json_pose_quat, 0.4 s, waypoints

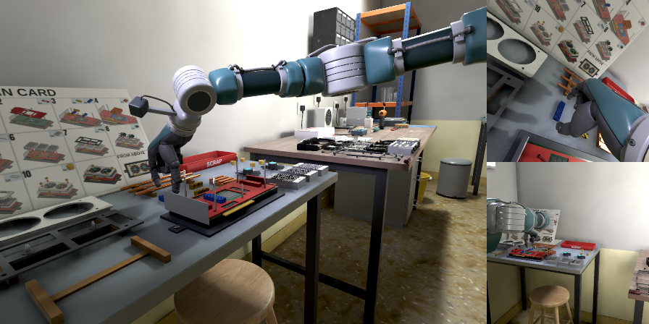R 658 178 42, -1 0 -100, 100 0 -1, 36, tips 15 11 124, 15 82 125, 6 43 74, -10 40 66, -22 39 60. Base. Camera 150 474 213, 66 -72 -22, -74 -67 -3
{"arm": {"position": [0.658, 0.178, 0.042], "rotation": [0.003, -0.707, -0.707, 0.003], "gripper": 0.036, "thumb": [0.015, 0.011, 0.124], "index": [0.015, 0.082, 0.125], "middle": [0.006, 0.043, 0.074], "ring": [-0.010, 0.040, 0.066], "little": [-0.022, 0.039, 0.060]}, "base": [0.000, 0.000, 0.000]}

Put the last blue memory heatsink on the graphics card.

{"arm": {"position": [0.663, 0.179, 0.038], "rotation": [0.001, -0.706, -0.708, 0.000], "gripper": 0.037}}
